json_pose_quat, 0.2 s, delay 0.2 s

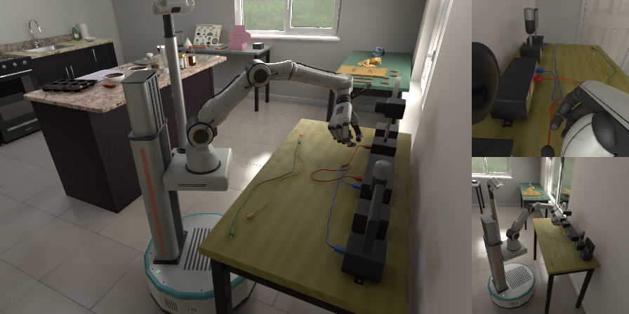R 750 -18 59, 42 -30 -85, -61 -79 -2, 15, tips 24 41 155, 25 93 156, 9 62 104, -14 58 90, -30 56 81. Base. Camera 325 -1231 681, -8 87 -49, 100 7 -4
{"arm": {"position": [0.750, -0.018, 0.059], "rotation": [0.077, 0.909, -0.316, 0.259], "gripper": 0.015, "thumb": [0.024, 0.041, 0.155], "index": [0.025, 0.093, 0.156], "middle": [0.009, 0.062, 0.104], "ring": [-0.014, 0.058, 0.090], "little": [-0.030, 0.056, 0.081]}, "base": [0.000, 0.000, 0.000]}

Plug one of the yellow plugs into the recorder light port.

{"arm": {"position": [0.671, -0.079, 0.073], "rotation": [0.100, 0.872, -0.423, 0.225], "middle": [0.009, 0.062, 0.105], "ring": [-0.014, 0.057, 0.094], "little": [-0.031, 0.056, 0.084]}}
